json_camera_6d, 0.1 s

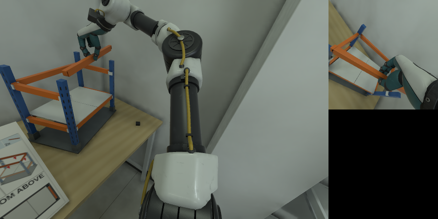R -302 -221 552, -20 73 66, -96 -28 2, 9, tips 14 34 124, 25 57 126, 6 58 125, -10 41 58, -21 39 54. Base. Head -76 29. Camera 555, 20 -83 -53
{"arm": {"position": [-0.302, -0.221, 0.552], "rotation": [-0.202, 0.625, -0.754, -0.958, -0.284, 0.021], "gripper": 0.009, "thumb": [0.014, 0.034, 0.124], "index": [0.025, 0.057, 0.126], "middle": [0.006, 0.058, 0.125], "ring": [-0.010, 0.041, 0.058], "little": [-0.021, 0.039, 0.054]}, "base": [0.000, 0.000, 0.000], "head": [-1.334, 0.513]}

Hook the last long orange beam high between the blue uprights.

{"arm": {"position": [-0.308, -0.203, 0.563], "rotation": [-0.203, 0.621, -0.757, -0.955, -0.295, 0.014], "gripper": 0.000, "thumb": [0.017, 0.053, 0.116], "index": [0.022, 0.047, 0.123], "middle": [0.005, 0.049, 0.121], "ring": [-0.010, 0.041, 0.058], "little": [-0.020, 0.038, 0.054]}, "base": [0.000, 0.000, -0.001], "head": [-1.334, 0.514]}
